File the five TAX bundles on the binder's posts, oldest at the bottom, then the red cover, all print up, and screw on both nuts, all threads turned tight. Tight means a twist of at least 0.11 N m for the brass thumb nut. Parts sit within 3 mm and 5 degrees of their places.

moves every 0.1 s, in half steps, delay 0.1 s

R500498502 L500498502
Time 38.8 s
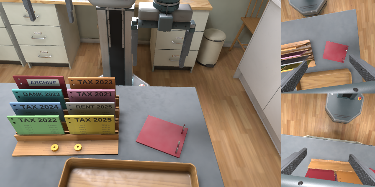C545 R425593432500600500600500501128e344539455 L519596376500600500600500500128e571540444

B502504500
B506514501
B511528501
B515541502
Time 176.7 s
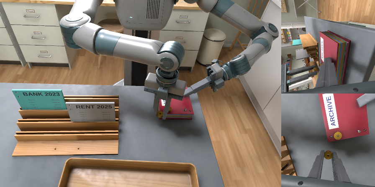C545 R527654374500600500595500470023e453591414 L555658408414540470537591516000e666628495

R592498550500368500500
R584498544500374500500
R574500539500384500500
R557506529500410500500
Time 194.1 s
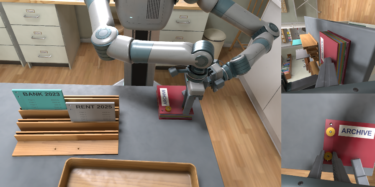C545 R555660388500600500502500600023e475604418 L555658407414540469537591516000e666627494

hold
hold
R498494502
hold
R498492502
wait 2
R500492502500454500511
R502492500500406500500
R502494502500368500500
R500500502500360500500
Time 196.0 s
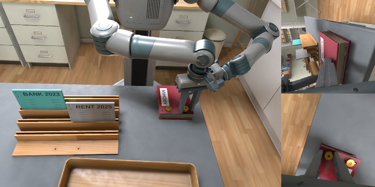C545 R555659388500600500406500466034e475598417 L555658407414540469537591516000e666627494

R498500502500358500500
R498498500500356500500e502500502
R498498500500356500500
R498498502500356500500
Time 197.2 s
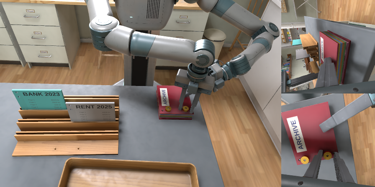C545 R555659388500600500598500478034e475594417 L555658407414540469537591516000e666627494

R498498502500358500500
R500498502500364500481
R500498502500404500500
R500498502500450500500
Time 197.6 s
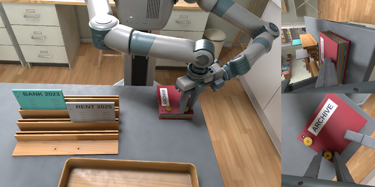C545 R555659388500600500581500558032e474593417 L555658407414540469537591516000e666627494

R500498502
R500498502500504500500
R500498502500548500500e506512502
R500498502500594500500
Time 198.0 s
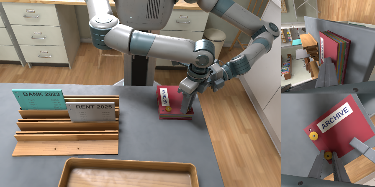C545 R555659387500600500567500574024e475592417 L555658407414540469537591516000e666627494

R500498502500628500500
R500498502500642500500
R500498502500644500500
R500498502500646500500
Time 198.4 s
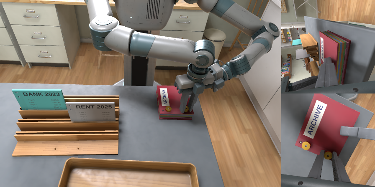C545 R555659387500600500598500520024e475594417 L555658407414540469537591516000e666627494

R500498502500646500500
R500498502500646500500
R500498502500646500500
R500498502498644500500
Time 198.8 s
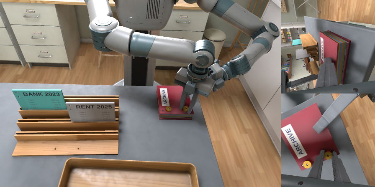C545 R555659387500600500585500448024e475594417 L555658407414540469537591516000e666627494

R502498502498644500500
R502498502498646498500
R502498502498646498500e504516502
R500498502498646498500
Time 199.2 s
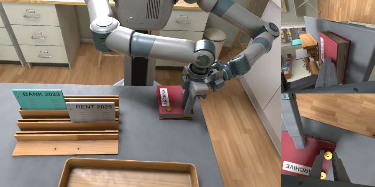C545 R555659388499600500506500400024e475595417 L555658407414540469537591516000e666627494

R500498502500646498500
R500498500500646498500
R500498500500646498500
R500498500498646498500
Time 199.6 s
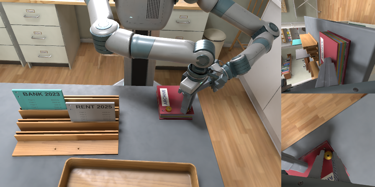C545 R555659388499600500428500431024e475597417 L555658407414540469537591516000e666627494

R500498500498646500500
R500498500498646500500
R498496500500646500500
R498496500500646500500e506520504
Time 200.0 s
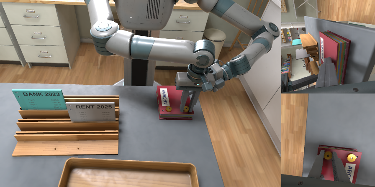C545 R555660388500600500400500509024e475599417 L555658407414540469537591516000e666627494

R498496500500644500500
R498496500498644500500
R498496500498644500500
R498496500498636500500
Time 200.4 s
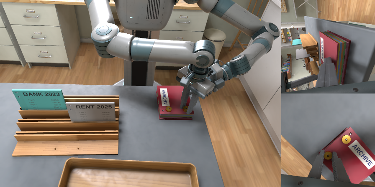C545 R555660388500600500442500582024e476602418 L555658407414540469537591516000e666628494

R498496502500596500500
hold
R498496502500516500500
hold
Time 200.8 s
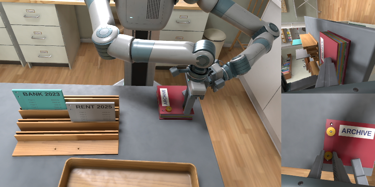C545 R555660387500600500501500600024e476603418 L555658407414540469537591516000e666627494

hold
R498496502500452500510
R498496502500404500500
R498496502500368500500
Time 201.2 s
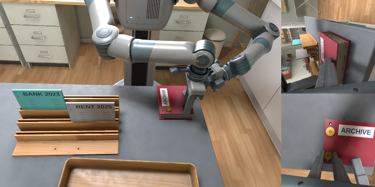C545 R555659388500600500497500600032e476603418 L555658407414540469537591516000e666627494

R498500502500360500500
R498498502500358500500
R498500500500356498500
R498498502500356498500
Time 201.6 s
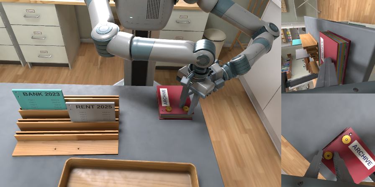C545 R555659388499600500426500567034e476600417 L555658407414540469537591516000e666627494

R496498502500356500500
R498498502500358500500
R498498502500358500500
R498498500500358500500
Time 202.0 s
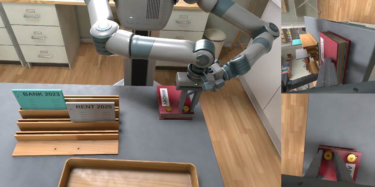C545 R555659388500600500401500487034e475598417 L555658407414540469537591516000e666627494

R498498502500356500500
R498498502500356500500
R498498502500356500500e500500502
R498498500500358500500 L498508504
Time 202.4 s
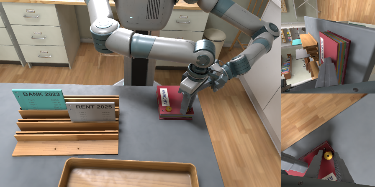C545 R555659388499600500445500417034e475596417 L555658407414540469537591516000e666627494

R498498502500358500500 L498510504
R500498502500358500500 L498512504
R498498502500356500500 L498514504
R498498500500356500500 L498516502
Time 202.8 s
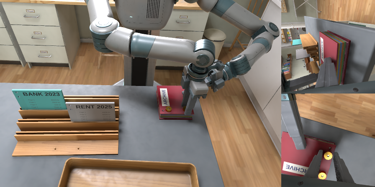C545 R555659388500600500516500401034e475595417 L555658407414540469537592516000e666627494

R498498500500356500500
R500498500500358500500 L498518502
R498500500500358500500 L498520502
R498500500500358502500 L498522502
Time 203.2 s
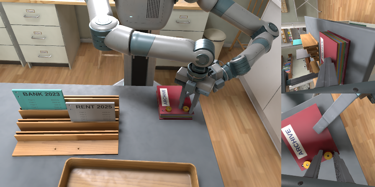C545 R555659388500600499590500457034e475594417 L555658407414539469536592515000e666628495

R498500500500356502500 L498524502
R500498502500356500500e506502500 L498526502
R500498500500364500481 L498528502
R498498500500404500500
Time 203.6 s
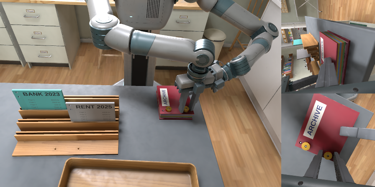C545 R555659388500600499591500540034e475593417 L555658407413539469536592515000e666628495

hold
hold
R500498500500506500500
R500498500500548500500
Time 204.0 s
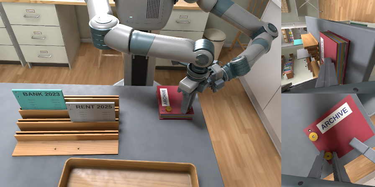C545 R555659388500600499567500574024e474593417 L555658407413538469535592515000e666629495

R500498500500592500500
R500498500500626500500
R500498500500640500500
R500498500500642500500
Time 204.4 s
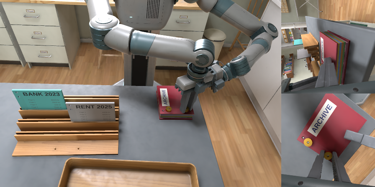C545 R555659388500600499592500539024e475593417 L555658407413538469535592515000e666629495

R498498500500644498500
R498498500500642498500
R498498500500644498500e502510500
R498498500500642498500
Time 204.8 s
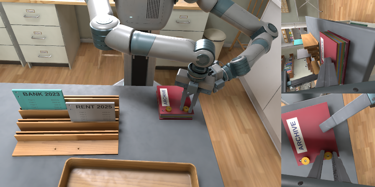C545 R555659388500600499590500456024e475594417 L555658407413538469535592515000e666629495

R498498500500644498500
R498498502500644498500
R498498502500644498500
R498498502500642500500
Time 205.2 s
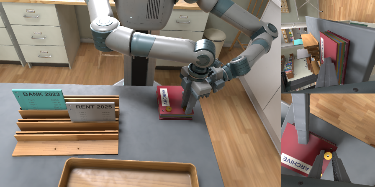C545 R555659387500600500526500403024e475595417 L555658407413538469535592515000e666629495

R498498502500642500500e504512502
R498498502500642500500
R498498502500644500500
R498498502500644500500
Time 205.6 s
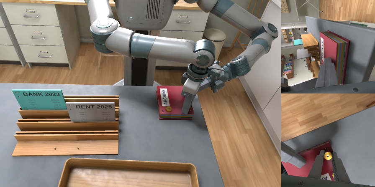C545 R555659387500600500444500417024e475597417 L555658407413538469535592515000e666629495

R498498504500644500500
R498498504500642500500
R498498504500642498500
R498498504500642498500e502520502
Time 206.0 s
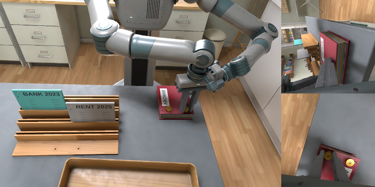C545 R555659387500600500401500489024e475598417 L555658407413538469535592515000e666629495

R498498504500644498500
R500498504502644498500
R500498504502642498500
R500498504502642498500
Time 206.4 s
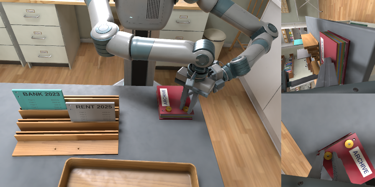C545 R555659387500600499427500568024e476601417 L555658407413538469535592515000e666629495

R500498502500634498500
R500498502500596498500
hold
R500498502500516500500
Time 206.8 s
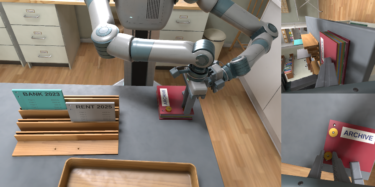C545 R555659387500600500496500600024e476603418 L555658407413538469535592515000e666629495

hold
hold
R500498502500452500510
R500498502500404500500
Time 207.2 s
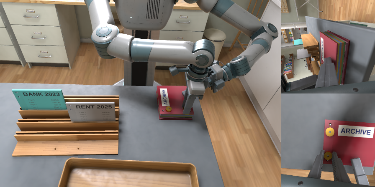C545 R555659387500600500503500600024e476603418 L555658407413538469535592515000e666629495

R500498502500366500500
R498500500500358500500
R498500498500356500500
R498500500500358500500
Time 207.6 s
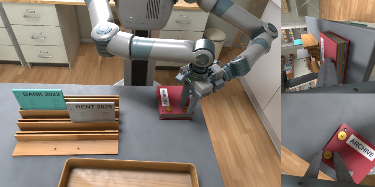C545 R555659388500600500442500581034e476601417 L555658407413538469535592515000e666629495

R498500500500358500500
R498500500500358500500
R498500500500356500500
R498498500500356500500
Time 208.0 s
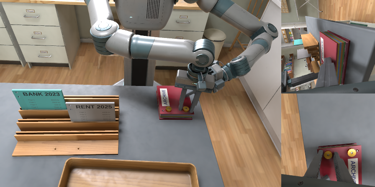C545 R555659388500600500400500509034e475598417 L555658407413538469535592515000e666629495

R498500498500356500500
R500500500500356500500e506498500
R500500500500358500500
R500498500500358500500
